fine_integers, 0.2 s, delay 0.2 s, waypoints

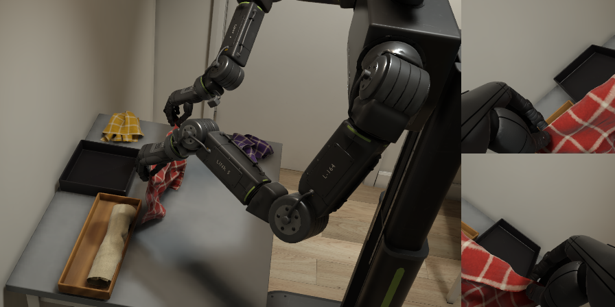R 513 -117 200, 10 7 -99, 99 -5 10, 0, tips 14 37 102, 18 48 104, 3 49 104, -11 45 102, -23 46 92. L 532 73 183, 9 -7 -99, -99 5 -10, 0, tips 13 -37 102, 17 -48 105, 4 -48 105, -11 -44 102, -23 -45 92. Base. Camera 286 1093 1111, 5 -78 -63, -98 -15 11
51271,-11739,20043,22481,21552,1877,0,1368,3687,10193,1787,4775,10443,307,4914,10417,-1057,4481,10225,-2337,4599,9207,53188,7293,18290,-21478,22603,-1848,0,1299,-3654,10239,1671,-4790,10517,357,-4781,10457,-1078,-4366,10240,-2258,-4529,9205,0,0,0

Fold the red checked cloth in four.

48657,-11693,15878,22612,21885,1519,0,1450,4909,9596,1686,4000,10114,315,4601,10292,-1058,4476,10227,-2331,4595,9208,51068,7288,14823,-21932,22600,-1461,0,1449,-5042,9606,1704,-3860,10145,385,-4390,10338,-1079,-4360,10241,-2265,-4522,9206,-61,1,-1
